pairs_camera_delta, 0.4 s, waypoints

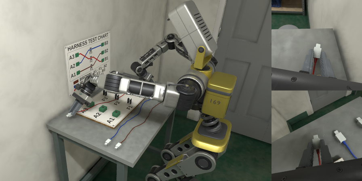R 107 -65 1587, 49 38 78, 69 38 -62, 17. L -341 117 1204, -54 83 -11, -70 -38 61, 17. Base. Camera 746, 6 -87 -48

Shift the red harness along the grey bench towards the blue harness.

R: position x=-1 y=+21 z=+14 rotation rx=-0.1 ry=-0.2 rz=+0.2 grip=-8 | L: position x=-2 y=+24 z=+12 rotation rx=+0.2 ry=+0.1 rz=+0.1 grip=-9 | base forward=+0 left=+0 turn_left=+0.0
